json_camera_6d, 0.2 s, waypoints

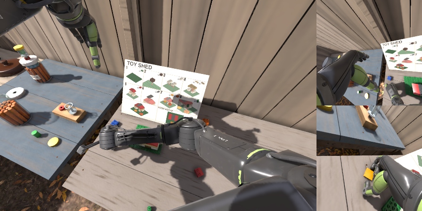R -242 182 703, -1 65 76, -46 -68 57, 27, tips 16 18 107, 16 76 107, 7 44 74, -10 41 66, -21 39 59. L -187 -160 424, 0 64 77, 26 74 -62, 96, tips 15 12 123, 21 -106 124, 4 -106 125, -13 -107 122, -28 -104 102. Base. Camera 654, 0 -64 -77
{"right": {"position": [-0.242, 0.182, 0.703], "rotation": [-0.886, 0.345, -0.310, -0.464, -0.678, 0.570], "gripper": 0.027, "thumb": [0.016, 0.018, 0.107], "index": [0.016, 0.076, 0.107], "middle": [0.007, 0.044, 0.074], "ring": [-0.010, 0.041, 0.066], "little": [-0.021, 0.039, 0.059]}, "left": {"position": [-0.187, -0.160, 0.424], "rotation": [0.965, -0.201, 0.170, 0.263, 0.740, -0.620], "gripper": 0.096, "thumb": [0.015, 0.012, 0.123], "index": [0.021, -0.106, 0.124], "middle": [0.004, -0.106, 0.125], "ring": [-0.013, -0.107, 0.122], "little": [-0.028, -0.104, 0.102]}, "base": [0.000, 0.000, 0.000]}

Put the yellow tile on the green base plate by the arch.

{"right": {"position": [-0.242, 0.182, 0.705], "rotation": [-0.885, 0.346, -0.312, -0.466, -0.678, 0.569], "gripper": 0.027, "thumb": [0.016, 0.018, 0.107], "index": [0.016, 0.076, 0.107], "middle": [0.006, 0.044, 0.075], "ring": [-0.010, 0.040, 0.066], "little": [-0.021, 0.039, 0.060]}, "left": {"position": [-0.187, -0.160, 0.424], "rotation": [0.965, -0.201, 0.170, 0.263, 0.739, -0.620], "gripper": 0.096, "thumb": [0.015, 0.012, 0.123], "index": [0.021, -0.106, 0.124], "middle": [0.004, -0.106, 0.125], "ring": [-0.013, -0.107, 0.122], "little": [-0.028, -0.104, 0.102]}, "base": [0.000, 0.000, 0.000]}
